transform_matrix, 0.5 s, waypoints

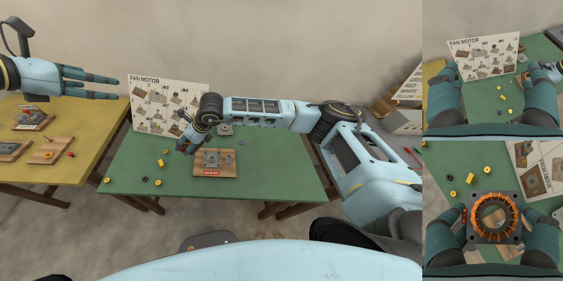R 469 12 994, 24 34 -91, 73 -68 -6, 87, tips 19 -53 131, 19 50 132, -19 49 132, -19 -45 132. L 520 229 1240, 67 -47 -57, -58 -82 0, 112, tips 19 66 131, 19 -66 131, -19 -66 131, -19 66 131. Base. Camera 129 -13 1442, 60 -10 -79, -17 -99 0
right matrix: 0.636 0.735 0.237 0.469 0.654 -0.675 0.340 0.012 0.410 -0.061 -0.910 0.994; gripper: 0.087; thumb: 0.019 -0.053 0.131; index: 0.019 0.050 0.132; middle: -0.019 0.049 0.132; ring: -0.019 -0.045 0.132
left matrix: 0.465 -0.578 0.671 0.520 -0.331 -0.816 -0.474 0.229 0.821 -0.002 -0.571 1.240; gripper: 0.112; thumb: 0.019 0.066 0.131; index: 0.019 -0.066 0.131; middle: -0.019 -0.066 0.131; ring: -0.019 0.066 0.131
base: 0.000 0.000 0.000

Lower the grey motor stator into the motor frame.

right matrix: 0.635 0.735 0.238 0.469 0.654 -0.675 0.340 0.011 0.410 -0.060 -0.910 0.997; gripper: 0.072; thumb: 0.018 -0.012 0.127; index: 0.021 -0.006 0.118; middle: -0.017 -0.005 0.119; ring: -0.017 0.000 0.121
left matrix: 0.464 -0.581 0.669 0.520 -0.328 -0.814 -0.479 0.229 0.823 0.003 -0.568 1.240
base: 0.018 -0.104 0.056
